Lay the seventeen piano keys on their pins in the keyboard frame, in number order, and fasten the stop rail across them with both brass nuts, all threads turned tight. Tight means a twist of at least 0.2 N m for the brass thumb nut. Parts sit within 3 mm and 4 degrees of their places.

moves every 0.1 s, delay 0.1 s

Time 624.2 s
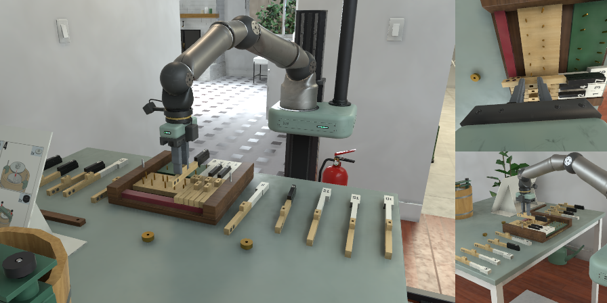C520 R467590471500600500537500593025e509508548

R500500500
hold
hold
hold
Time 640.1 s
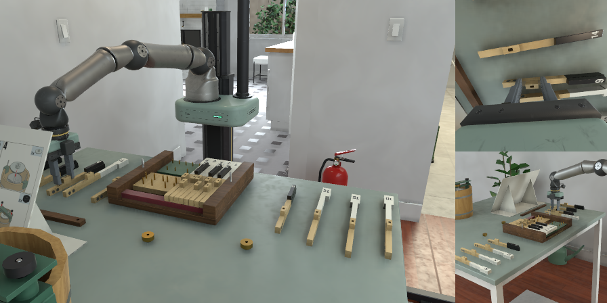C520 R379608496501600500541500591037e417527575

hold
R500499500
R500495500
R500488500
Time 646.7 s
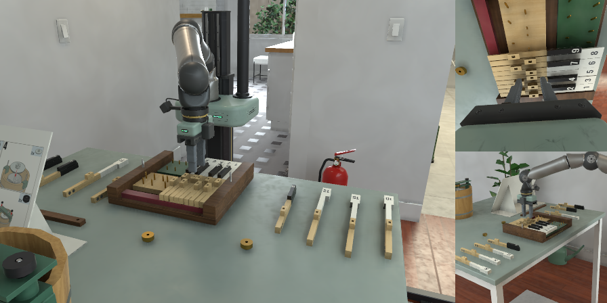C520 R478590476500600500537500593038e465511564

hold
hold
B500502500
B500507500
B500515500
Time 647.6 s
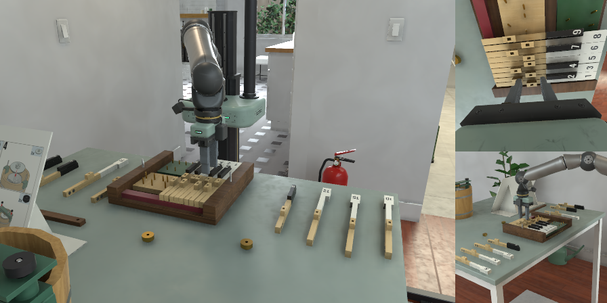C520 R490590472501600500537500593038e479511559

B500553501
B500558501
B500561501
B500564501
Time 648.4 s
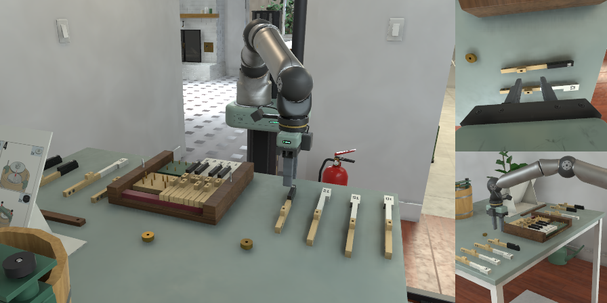C520 R538590454501600500536500593038e525511541

B500564502
B500560501
B501555501
B501550501
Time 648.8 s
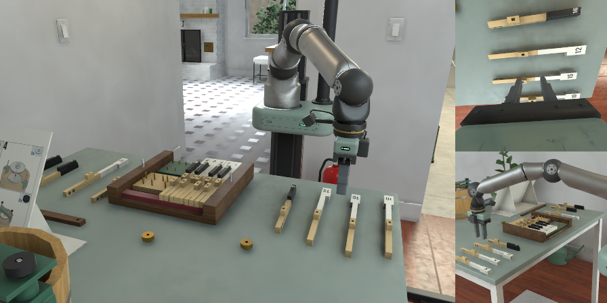C520 R569590442500600500536500593038e557511528

B500544501
B500537501
B501530500
B501522500
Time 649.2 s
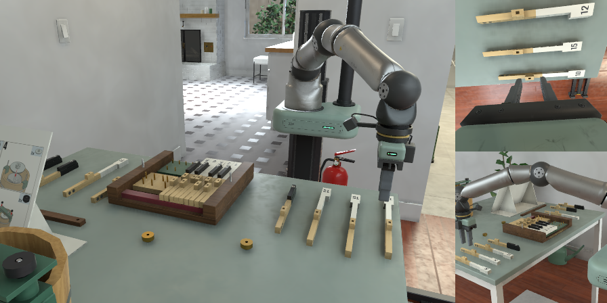C520 R585590436500600500536500593038e571511523

B500512500
B500504500
hold
hold
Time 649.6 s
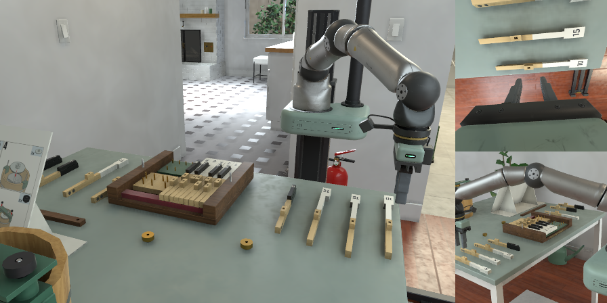C520 R591590434500600500536500593038e577511521

hold
R499502500
R495514500500501500500
R491527500
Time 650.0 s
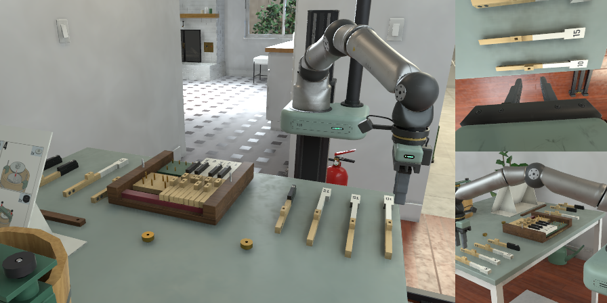C520 R590591434501600499536500593038e576511521

R491532500500501500500
R493530500
R496523500
R499515500
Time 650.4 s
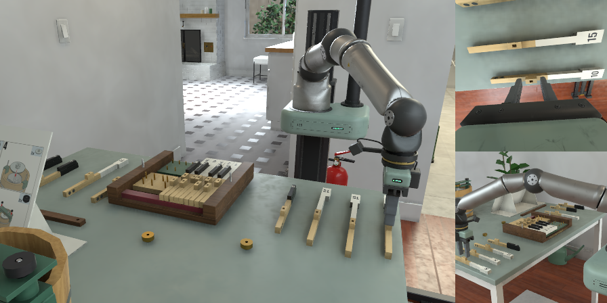C520 R587604434501600500537500593038e575516519

R501508500
R501504499
R500502500
hold
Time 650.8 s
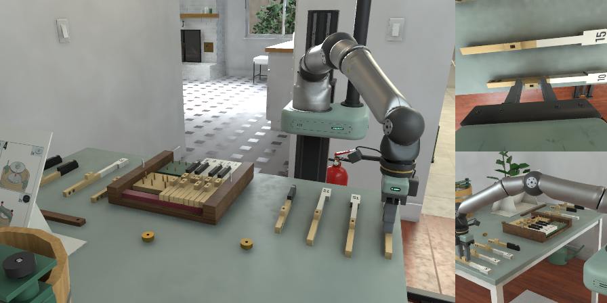C520 R587607434501600500537500593038e575519519

hold
R500500500500500500475
hold
hold
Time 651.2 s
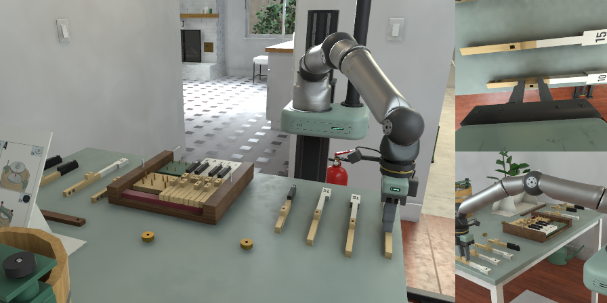C520 R587608434501600499537500593025e575519519

hold
R500499500
R500494500
R500488500
R500479500
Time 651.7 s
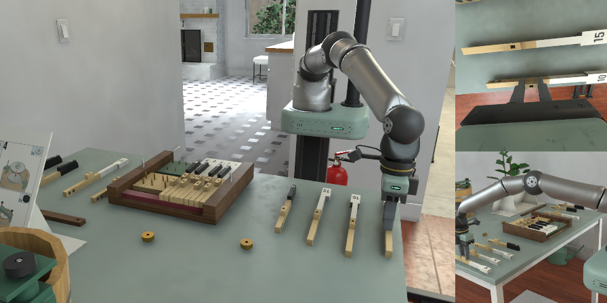C520 R587606434500600500537500593025e575518519

R498470500
R491462504
R482460507
R469469512
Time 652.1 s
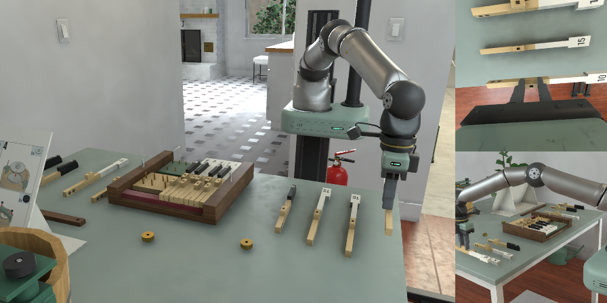C520 R582589435500600499537501593025e572507522

R460482516
R455491518
R454497518
R453500518
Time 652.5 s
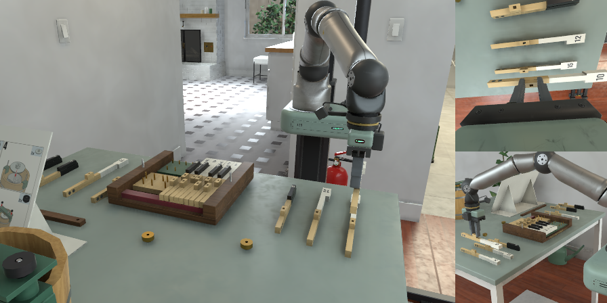C520 R563584443501600499537500593025e560497529

R453500518
R454500518
R454500518
R453500518
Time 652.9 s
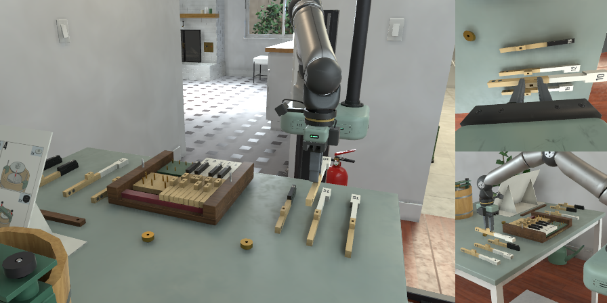C520 R545585450501600499537500593025e552493533

R453499518
R454500518
R454500518
R454500518
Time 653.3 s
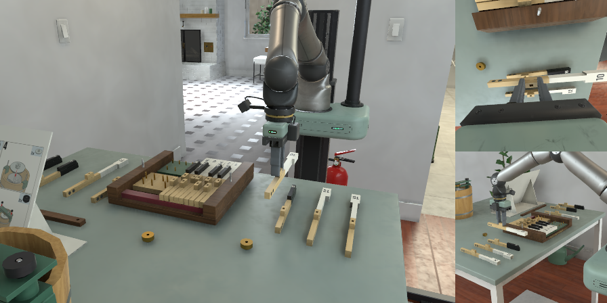C520 R524585458501600499537500593025e542491539

R454500518
R453500518500499501500
R453500518
R454500518
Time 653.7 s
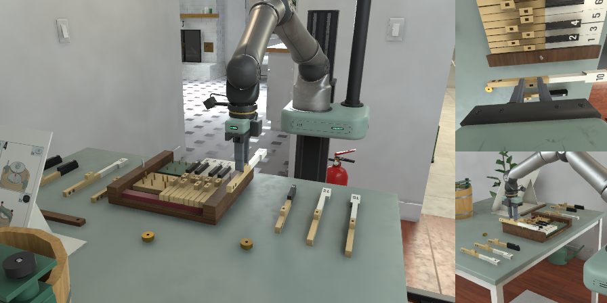C520 R501585467500600499536501593025e530492546

R454500518
R454500518
R453499518
R453500518
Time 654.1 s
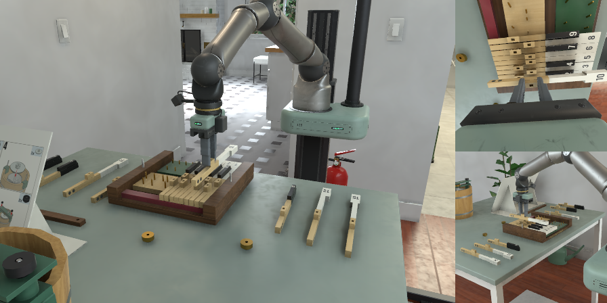C520 R480584475500600499536501593025e521496550

R455501518
R462506515
R471511511
R483513506
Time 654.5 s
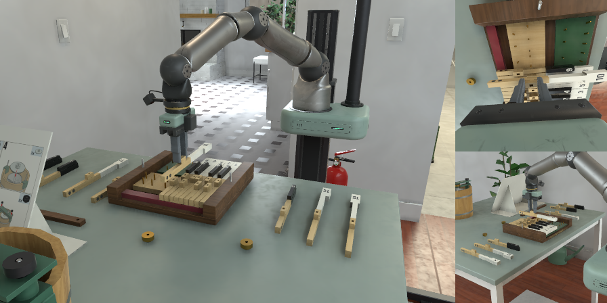C520 R464586481500600499536501593025e515501552

R493512503
R498507501
hold
hold
